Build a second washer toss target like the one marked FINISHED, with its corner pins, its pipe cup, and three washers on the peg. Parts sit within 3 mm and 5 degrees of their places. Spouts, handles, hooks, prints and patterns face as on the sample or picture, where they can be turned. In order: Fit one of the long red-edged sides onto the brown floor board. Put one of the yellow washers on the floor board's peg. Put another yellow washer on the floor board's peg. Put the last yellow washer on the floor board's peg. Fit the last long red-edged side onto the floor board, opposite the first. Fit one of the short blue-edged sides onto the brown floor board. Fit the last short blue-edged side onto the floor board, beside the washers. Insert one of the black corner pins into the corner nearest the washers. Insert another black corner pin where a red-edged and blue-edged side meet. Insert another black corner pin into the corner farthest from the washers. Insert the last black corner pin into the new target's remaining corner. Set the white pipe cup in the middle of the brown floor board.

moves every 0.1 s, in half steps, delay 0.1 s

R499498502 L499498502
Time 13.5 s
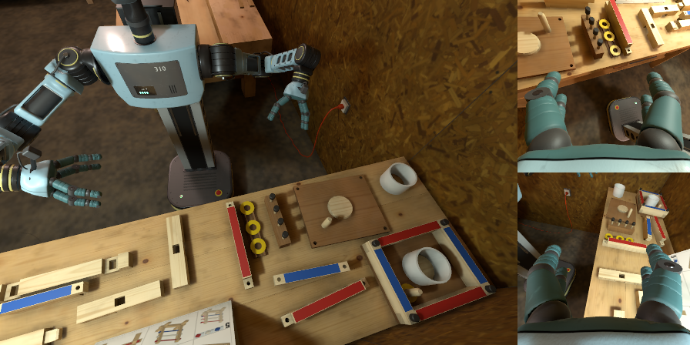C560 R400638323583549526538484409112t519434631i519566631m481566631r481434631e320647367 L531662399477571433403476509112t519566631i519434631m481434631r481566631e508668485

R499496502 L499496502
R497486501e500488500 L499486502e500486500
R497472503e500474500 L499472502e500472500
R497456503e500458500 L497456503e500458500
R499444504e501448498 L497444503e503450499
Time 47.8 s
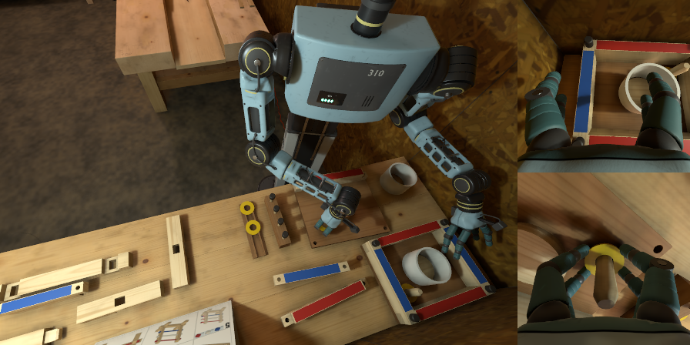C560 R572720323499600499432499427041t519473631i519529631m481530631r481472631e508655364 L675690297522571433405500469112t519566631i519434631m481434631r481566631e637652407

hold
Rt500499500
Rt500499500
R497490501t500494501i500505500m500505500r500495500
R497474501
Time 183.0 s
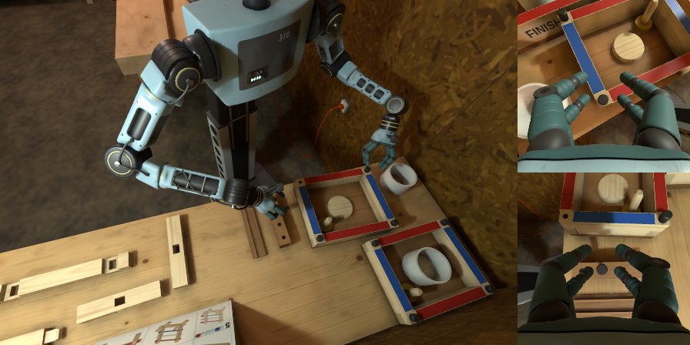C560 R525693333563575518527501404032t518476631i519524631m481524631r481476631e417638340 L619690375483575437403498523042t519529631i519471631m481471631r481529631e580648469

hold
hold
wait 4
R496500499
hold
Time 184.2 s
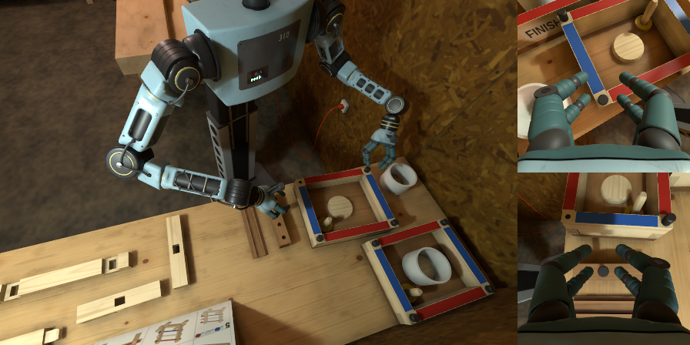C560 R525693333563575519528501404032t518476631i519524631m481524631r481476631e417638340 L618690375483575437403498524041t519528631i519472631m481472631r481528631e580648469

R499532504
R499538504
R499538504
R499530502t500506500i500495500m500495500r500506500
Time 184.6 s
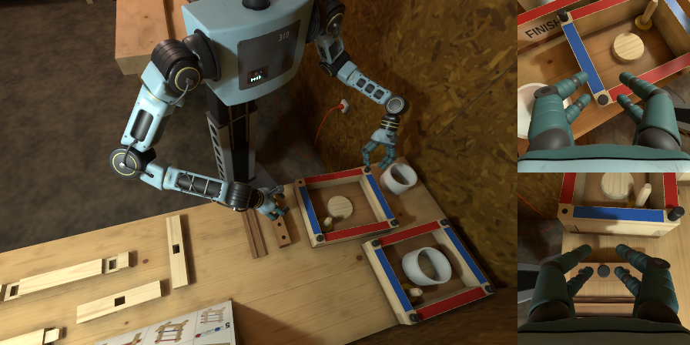C560 R525699333563575519528501404032t518476631i519524631m481524631r481476631e419640341 L618690375483575437403498524041t519528631i519472631m481472631r481528631e580648469

R497518501
R497510501t500506500i500495500m500495500
Rt500506500i500495500m500495500r500506500
Rt500506500i500495500m500495500r500506500
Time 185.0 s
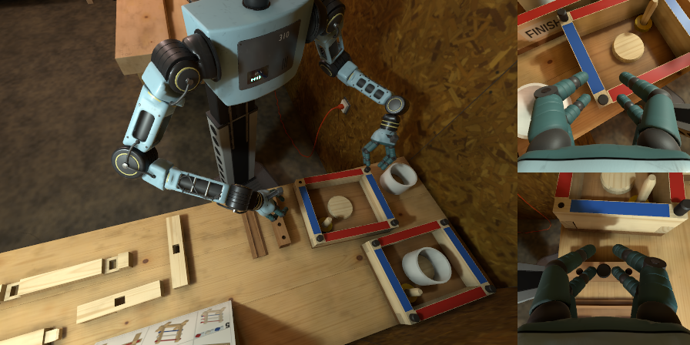C560 R525702333563575519528501404019t518483631i519518631m481519631r481482631e419641342 L618690375483575437403498524041t519528631i519472631m481472631r481528631e580648469

Rt500506500i500495500m500498500r500503500
Rt500506500i500495500m500500499r500500499
Rt500506499i500495500m500500499r500500499
Rt500506499i500495500
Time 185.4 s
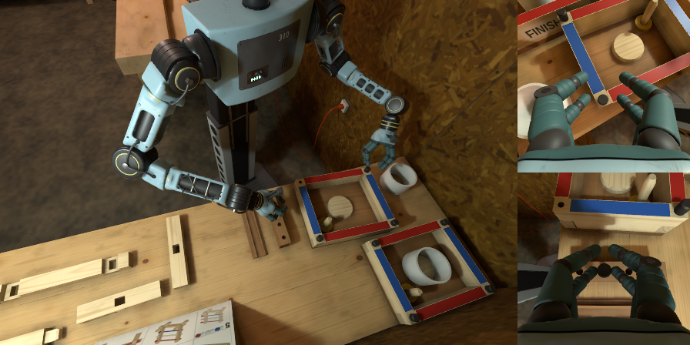C560 R525702333563575519528501404005t518491631i519513631m481519631r481483631e419641342 L618690375483575437403498524041t519528631i519472631m481472631r481528631e580648469

Rt500505500i500495500
Ri500495500
Ri500495500m500500501
Rt500502499i500497498m500497499r500503499
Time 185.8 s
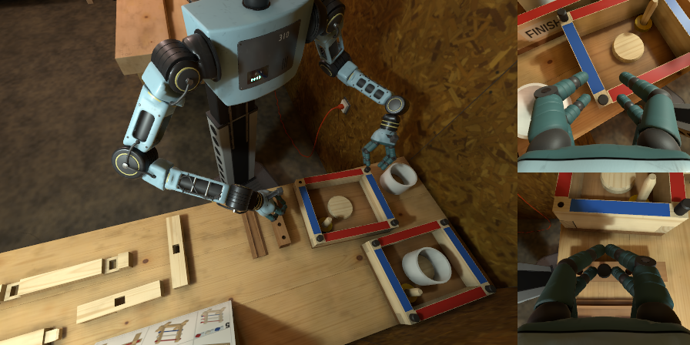C560 R525702333563575519528501404000t518495632i519509632m481519631r481483631e419641342 L618690375483575437403498524041t519528631i519472631m481472631r481528631e580648469

Rt500503498i500495497m500495498r500506498
Rm500495498
Rt500504499i500494498m500495499r500506499
Rt500504499m500495499
R500490500
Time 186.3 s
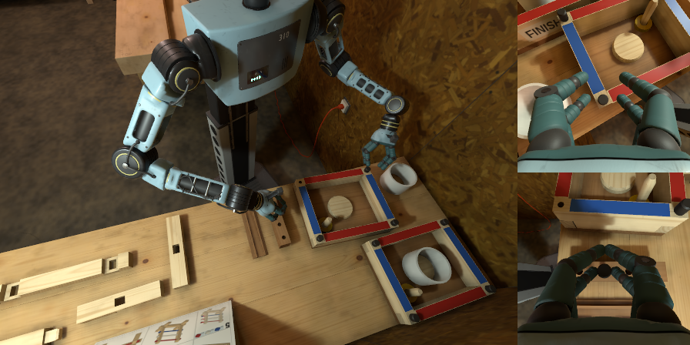C560 R525702333563575519528501404000t518496631i519508631m481518631r481484631e419641342 L618690375483575437403498524041t519528631i519472631m481472631r481528631e580648469

R500472500
R500444500r500505498
R499414502
R513400518t500503498i500495497
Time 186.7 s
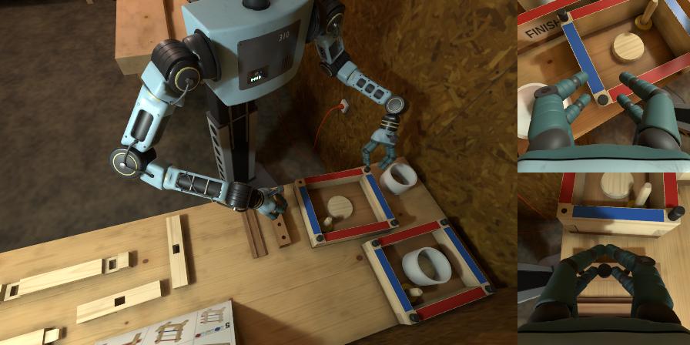C560 R526694333563575519528501404000t518496631i519508631m481518631r481484631e418639340 L618690375483575437403498524041t519528631i519472631m481472631r481528631e580648469

R535406545
R558426573502500501500i500495498
R577450592
R586468602t500502499
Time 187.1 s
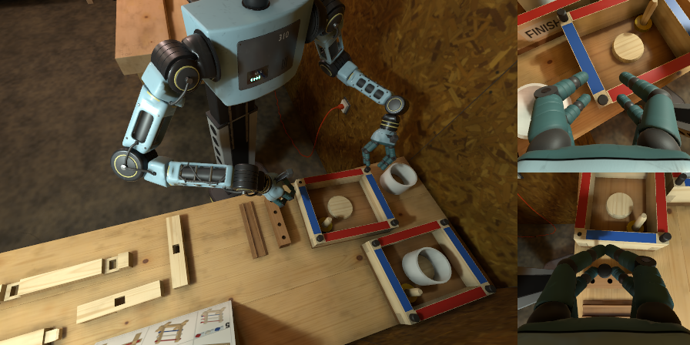C560 R534681343563576519528501404000t518496631i519509631m481518631r481484631e423643340 L618690375483576437403498523041t519528631i519472631m481472631r481528631e580648469

R589476605501500498500i500495498
R580488596
R563508579i500496498
R540520553
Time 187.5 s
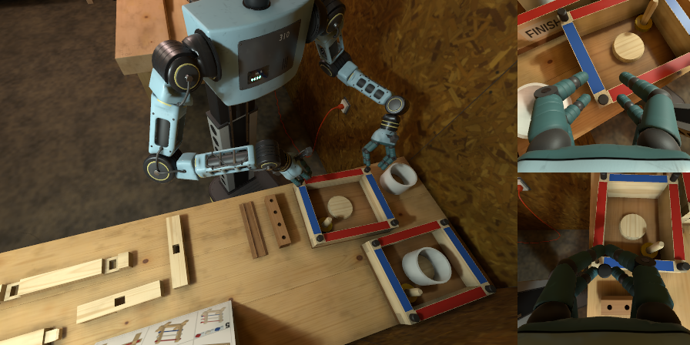C560 R548679359563575519528501404000t518496631i519508631m481518631r481484631e438652346 L619690375483575437403498523041t519528631i519472631m481472631r481528631e580648469

R519522528
hold
hold
R497502501
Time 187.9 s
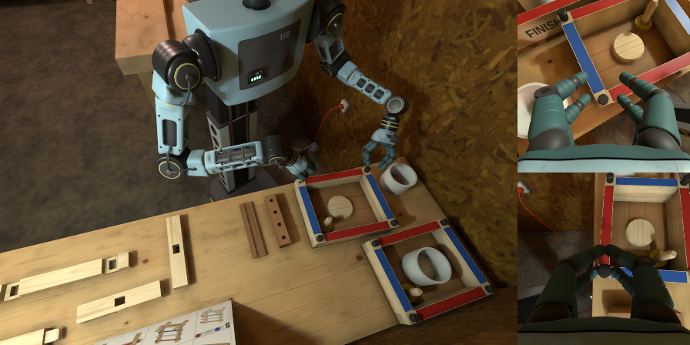C560 R551682362563575520528501404000t518496631i519508631m481518631r481484631e441654348 L619690375483575437403498524041t519528631i519472631m481472631r481528631e580648469

hold
Rt500502499
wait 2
R497502503
R496506505498500499500
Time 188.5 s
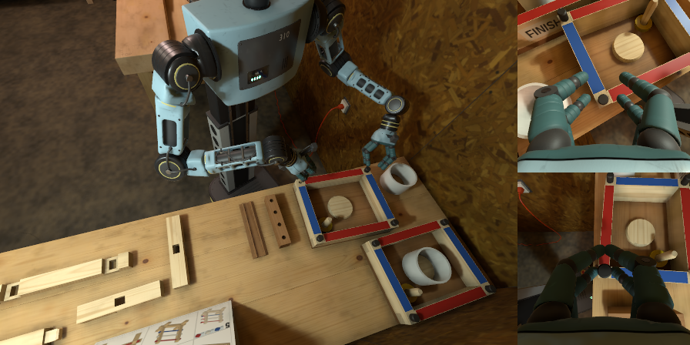C560 R551682362563575520528501404000t518495631i519508631m481518631r481484631e440654349 L619690375483575437403498524041t519528631i519472631m481472631r481528631e580648469

R496508505
R497510503
R497510501
R497512501t500502499
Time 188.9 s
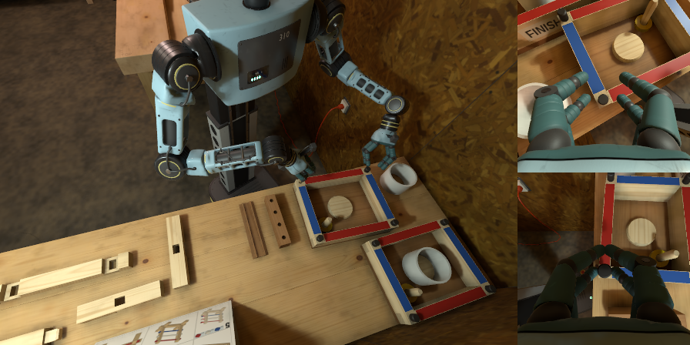C560 R550683363563575519528501404000t518495631i519508631m481518631r481484631e440654349 L619690375483575437403498524041t519528631i519472631m481472631r481528631e580648469

R497510501
R497508501
hold
R498504499
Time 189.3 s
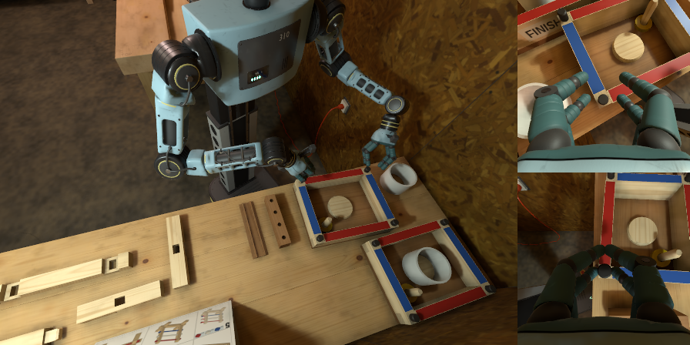C560 R550685363563575519528501404000t518495631i519508631m481518631r481484631e440654350 L619690375483575437403498524041t519528631i519472631m481472631r481528631e580648469

Ri500497499
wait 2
R497500501t500501499i500497498
Rt500497500i500501499m500496499r500503499
Rt500489501i500508500m500499500r500499500
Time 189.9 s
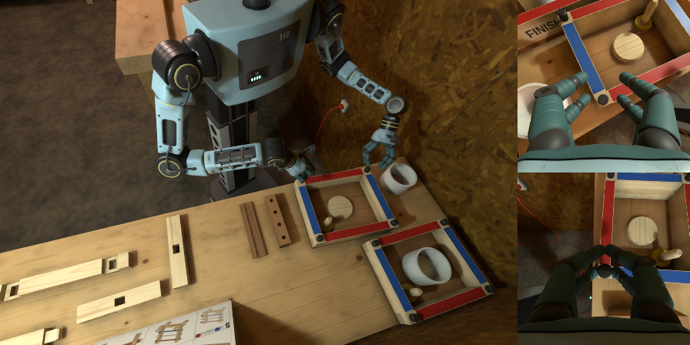C560 R550685363563575519528501404000t518494630i519509630m481518631r481484631e440654350 L619690375483575437403498524041t519528631i519472631m481472631r481528631e580648469

Rt500484501i500513501m500502500r500496500
Rt500487500r500496500
Rr500497500
hold
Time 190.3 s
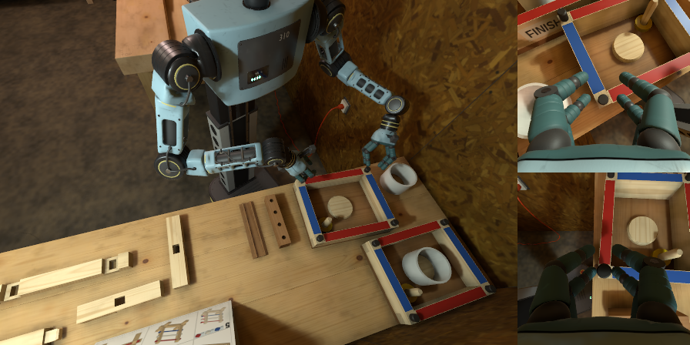C560 R550686363563575519528501404025t518479631i519520631m481520631r481480631e440654350 L619690375483575437403498524041t519528631i519472631m481472631r481528631e580648469

Ri500501500
R497496501t500501500
R498482499i500499500
R496466499
R497462497
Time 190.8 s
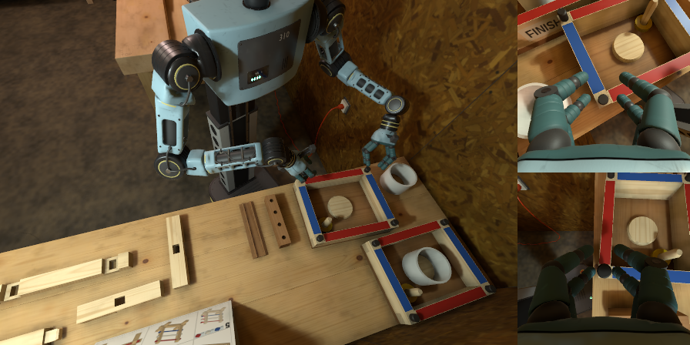C560 R550685363563575519528501404026t518479631i519521631m481520631r481480631e440654349 L619690375483575437403498524041t519528631i519472631m481472631r481528631e580648469

R498468499t500504500i500494500m500495500r500505500
hold
R497492501t500505500i500494500m500495500r500505500
Rt500505500i500494500m500495500r500505500
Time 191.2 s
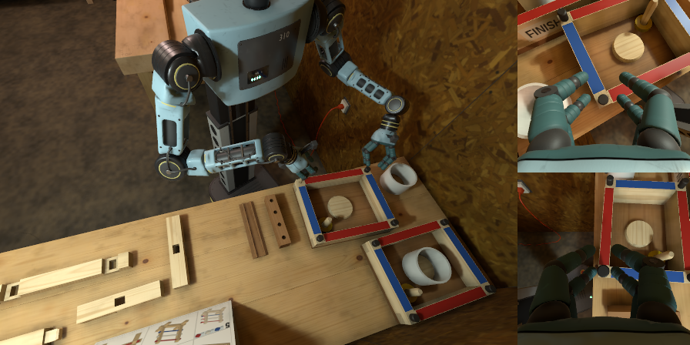C560 R550679363563575519528501404017t518483631i519516631m481516631r481483631e441654348 L619690375483575437403498524041t519528631i519472631m481472631r481528631e580648469

Rt500505500i500494500m500495500r500505500
Rt500505500i500494500m500495500r500505500
Rt500505500i500494500m500495500r500505500
Rt500505500i500494500m500495500r500505500
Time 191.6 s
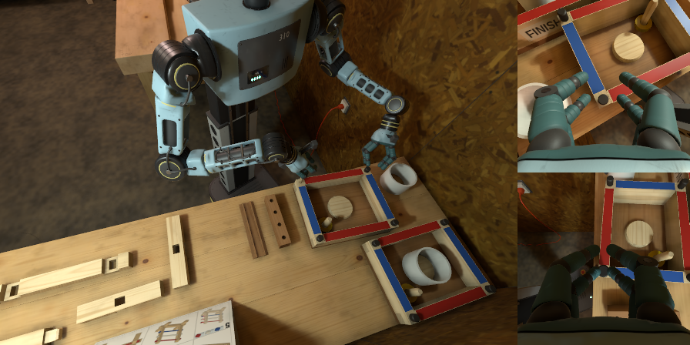C560 R550679363563575519528501404005t518489631i519510631m481511631r481489631e441654348 L619690375483575437403498524041t519528631i519472631m481472631r481528631e580648469

Rt500505500m500495500r500505500
R497502501t500505500m500495500r500505500
R497504501t500506497i500489495m500490496r500510496
R497508501t500504498i500492496m500494497r500506497
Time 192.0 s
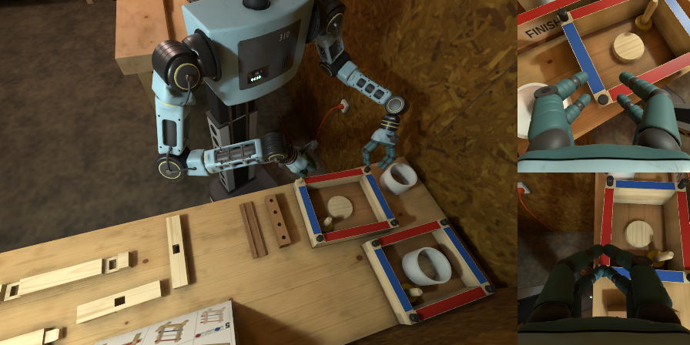C560 R550680363563575519528501404000t518494631i519507632m481507632r481493632e441654348 L619690375483575437403498524041t519528631i519472631m481472631r481528631e580648469

R497514501i500492497
R497518501t500504499i500493497
R497522501
R499526502i500494497m500495498
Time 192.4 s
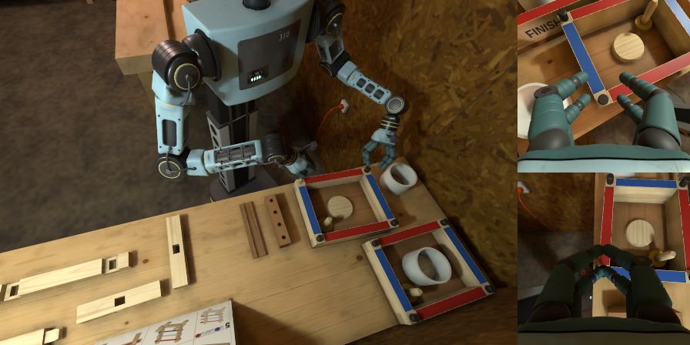C560 R550682363563575519528501404000t518493631i519506632m481506631r481493631e440654349 L619690375483575437403498524041t519528631i519472631m481472631r481528631e580648469

R500530500t500503498r500505498
R500532500
R498530499i500494497m500496498
R497530501
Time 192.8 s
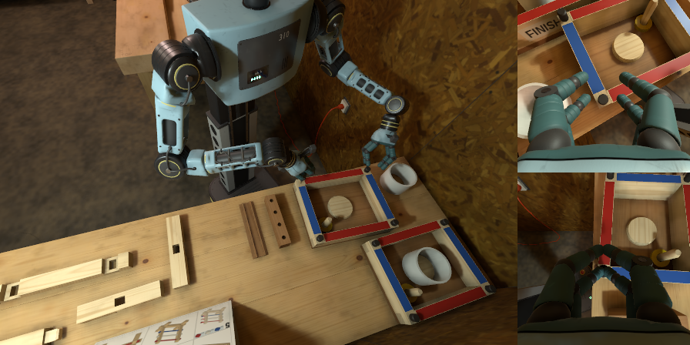C560 R551686363563575519528501404000t518493631i519506631m481506630r481493631e440654350 L619690375483575437403498524041t519528631i519472631m481472631r481528631e580648469

R497530501
R497532501t500503499i500495498
R497532501
R497532501r500504499
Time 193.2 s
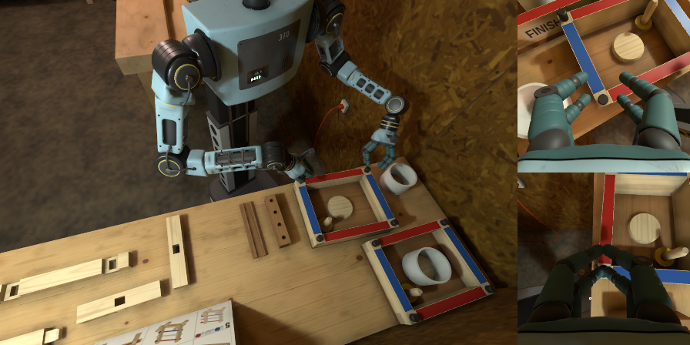C560 R551691363563575519528501404000t518493631i519506631m481506630r481494631e439655351 L619690375483575437403498524041t519528631i519472631m481472631r481528631e580648469

R497532501
R497528501t500502499m500496499
R497526501r500504498
R497524501i500496497r500503498e501498498
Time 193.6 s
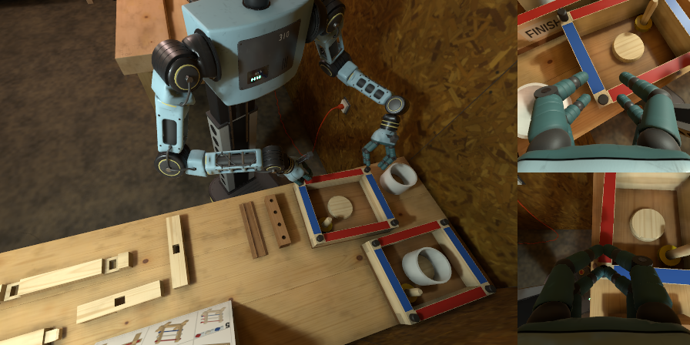C560 R550695363563575519528501404000t518493631i519506631m481506631r481494631e439655352 L619690375483575437403498524041t519528631i519472631m481472631r481528631e580648469

R497522501m500496498
R497518501i500496498
Rm500497498
hold
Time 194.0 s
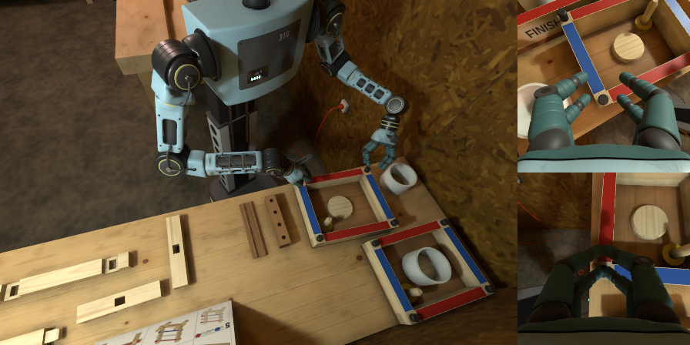C560 R551698363564575519528500404000t518493631i519506631m481506630r481493630e439654351 L618690375483575437403498524041t519528631i519472631m481472631r481528631e580648469

hold
R492492499 L513500500498494499500t500505500i500495500m500494500r500506500
R484474496i500496498r500502499 L528500500498488499500t500517500i500483500m500482500r500518500
R466444489t500496500i500503500m500503501r500496501 L554500499498478499500t500528500i500471500m500471500r500529500
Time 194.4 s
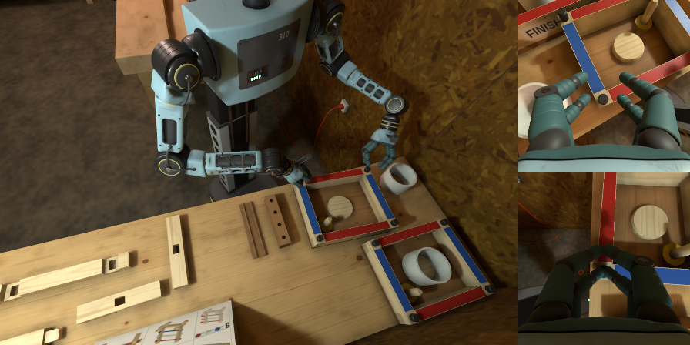C560 R550698363563575519528500404000t518493631i519506631m481507630r481494630e439654351 L619690375483575436403498523042t519529631i519471631m481471631r481529631e580648469

R444422484t500484501i500515501m500515502r500485502 L573498499496468499500t500528500i500470500m500470500r500530500
R429414480t500478500i500523500m500522501r500478501 L594500499497458497500i500476499m500477499r500523499
R422420480t500482500i500520500m500519500r500481500 L607502499495452496500t500511499
R436436483t500491500 L613508499495450496500i500494499
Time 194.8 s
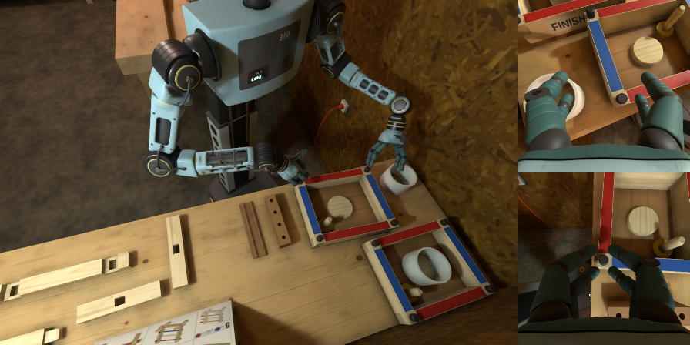C560 R541685360563575519528500404030t518476631i519521632m481522632r481478632e429649347 L633691375497574433400499504108t519562632i519437632m481438632r481563632e581649465

R453456489 L610516498495452496500t500503500
R474474495r500499500 L594528499497460497500
R488488498t500501500i500500499 L571534499499468497500
R494496500i500499500m500499500 L542532501499480497500
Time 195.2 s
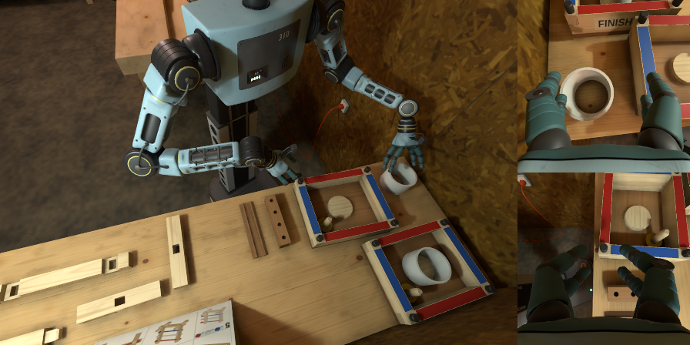C560 R534678358563575519528500404043t518470631i519529631m481529631r481471631e423645345 L651694374514572433402499478112t519566631i519434631m481434631r481566631e584650458

Rm500499500 L518524503
Rt500501500r500501500 L506512502
L499506502
hold
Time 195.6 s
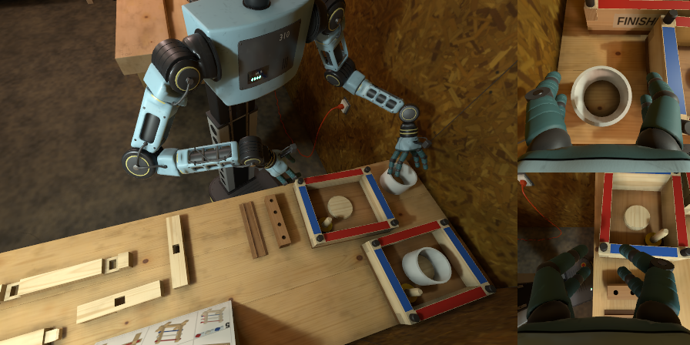C560 R534678358563575519528501404041t518472631i519529631m481529631r481472631e423645344 L655698374519572433404500472112t519566631i519434631m481434631r481566631e584650457

hold
hold
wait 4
Lt500505498i500495498m500495498r500505498
Lt500514493i500486493m500485493r500514493
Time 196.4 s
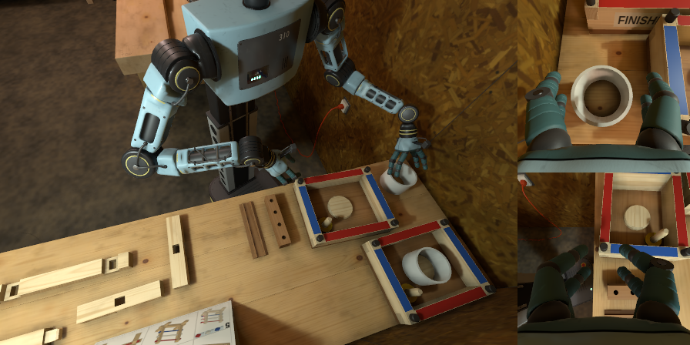C560 R534678358563575519528501404041t518472631i519528631m481529631r481472631e423645344 L655698374520572433404500472112t519567631i519433631m481433631r481567631e584650457

Lt500523486i500477486m500477486r500523486
Lt500522484i500477484m500477484r500523484
Lt500515488i500483487m500484487r500517487
hold
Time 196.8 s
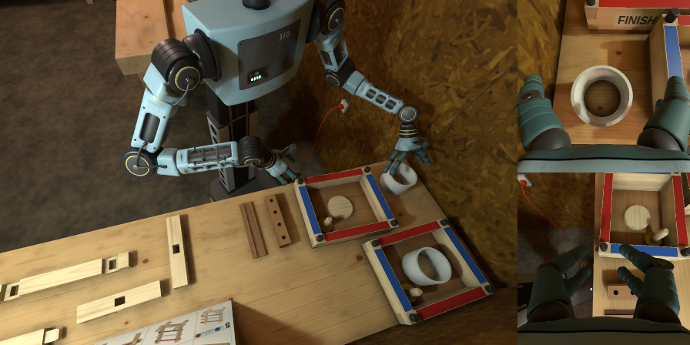C560 R534678358563575519528501404041t518472631i519528631m481529631r481472631e423645344 L655698374520572433404500472112t519592615i519409616m481409616r481591616e584650457

hold
hold
L497504501t500493505i500506505m500507505r500494505
L499508502t500487509i500513509m500513509r500487509
L499512502t500487508m500513508r500487508
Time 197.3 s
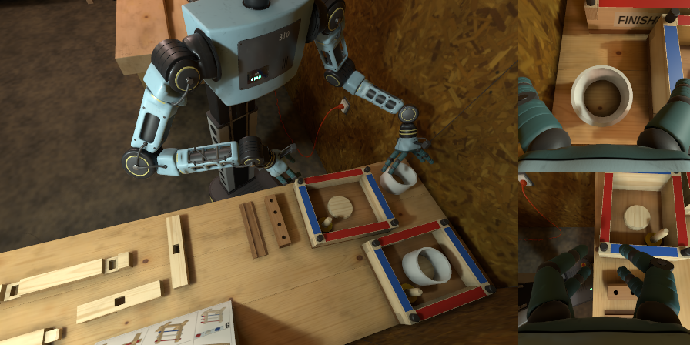C560 R534678358563575519528501404041t518472631i519528631m481529631r481472631e423645344 L655699374520572433404500472112t519590616i519408615m481411617r481592615e584650456

L501512503t500489507i500511507m500510506r500489507
L500514504t500496502i500503501m500502500r500496501
L500518504t500497502i500502501m500502501r500496502
L499532502i500504502r500497502
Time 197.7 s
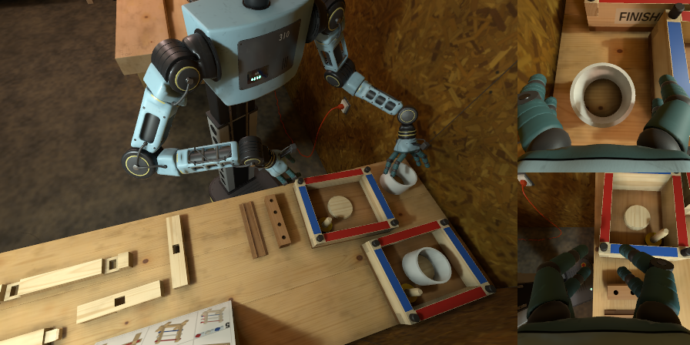C560 R534678358563575519528501404041t518472631i519528631m481529631r481472631e423645344 L656701375519572433404500472112t519578623i519419622m481421623r481580622e584651456

L499548502t500496502i500509505m500506504r500494504
L497554501t500499501i500503502m500501501r500498502
L499548502t500496502i500507503m500506503r500495502
L497532501t500497502i500503502r500496502
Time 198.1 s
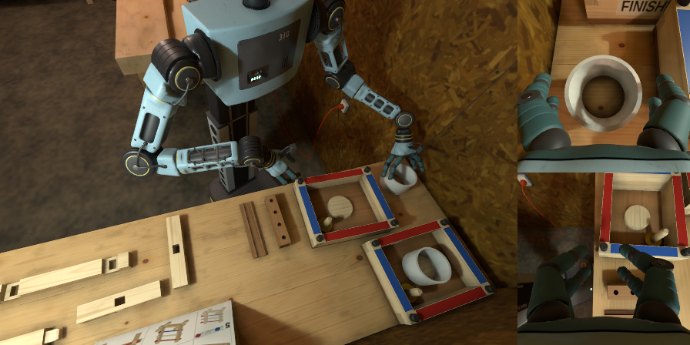C560 R534678358563575519528501404041t518472631i519528631m481529631r481472631e423645344 L656708375519572433404500472112t519576625i519425625m481425625r481576625e584651453

Lt500496503i500503503m500504503r500496503
Lt500497502i500502502m500502502r500498502
L497500501t500496503i500504503m500502502r500498502
Lt500495503i500506504m500505503r500496503
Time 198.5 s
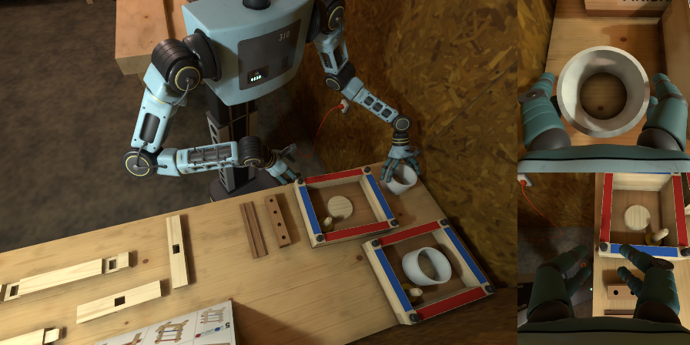C560 R534678358563575519528501404041t518472631i519528631m481529631r481472631e423645344 L656712375519572433404500472112t519572628i519428628m481429628r481572628e583651452

Lt500495503i500506503m500505503r500495503
Lt500494502i500507502m500506502r500494503
Lt500494501i500502501m500506501r500493502
Lt500499500m500505500r500494500
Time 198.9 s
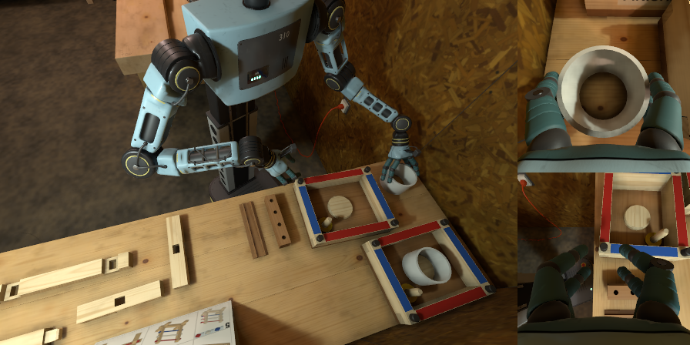C560 R534678358563575519528501404041t518472631i519528631m481529631r481472631e423645344 L656712375520572433404500472112t519566631i519434631m481435631r481567631e583651452

Lt500501500m500505500r500495500
Lt500502500i500501500m500499500r500496500
Lt500495502i500507502m500506502r500495502
Lt500486504i500518505m500517504r500484504
Lt500480504i500530506m500530504r500472504
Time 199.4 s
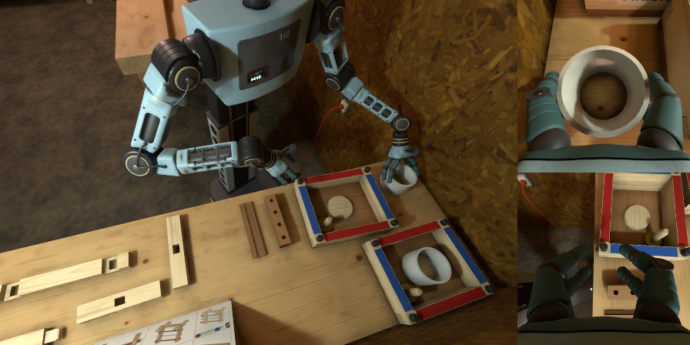C560 R534678358563575519528501404041t518472631i519528631m481529631r481472631e423645344 L656712375520572433404500472112t519565631i519434631m481438631r481562631e583651452

Lt500479503i500532505m500533503r500468503
Lt500481503
L499490502i500531505
L499474502
L496444499
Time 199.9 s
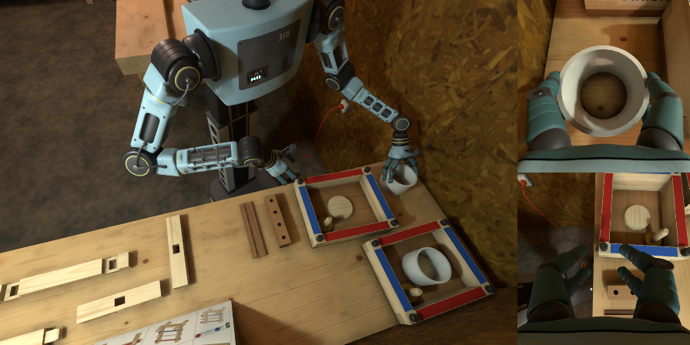C560 R534678358563575519528501404041t518472631i519528631m481529631r481472631e423645344 L656712375520572434404500472110t519562631i519436632m481439632r481560632e583651452

L487412495
L469390486
L449384477
L423394465
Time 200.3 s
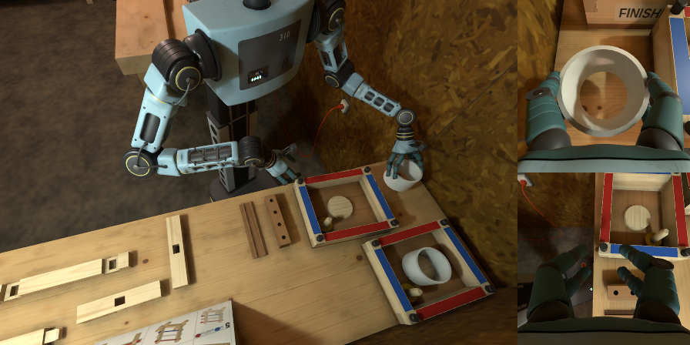C560 R534678358563575519528501404041t518472631i519528631m481529631r481472631e423645344 L653698374520572434404500472110t519562631i519436632m481439632r481560632e582651458

L404412454
L388434446
L377454440
L372470438
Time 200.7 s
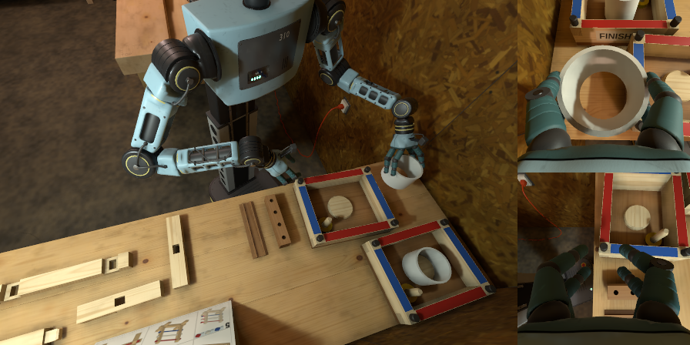C560 R534678358563575519528501404041t518472631i519528631m481529631r481472631e423645344 L638684366520572434404501472110t519562631i519436632m481439632r481560632e576653460

L370482437
L369492439
L369498439
L371508439
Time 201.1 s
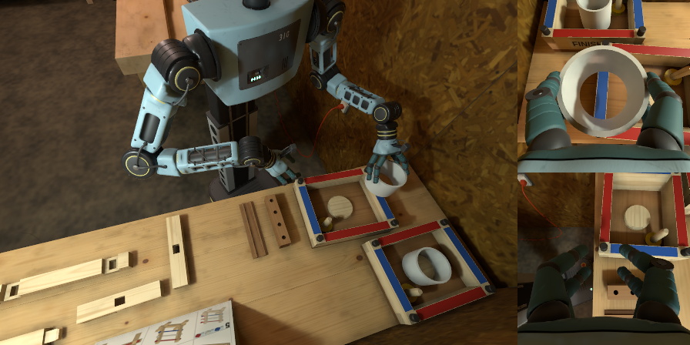C560 R534678358563575519528501404041t518472631i519528631m481529631r481472631e423645344 L616682355520572434404501472110t519562631i519436632m481439632r481560632e566657456

L373520440
L384540444
L400566452
L425584466
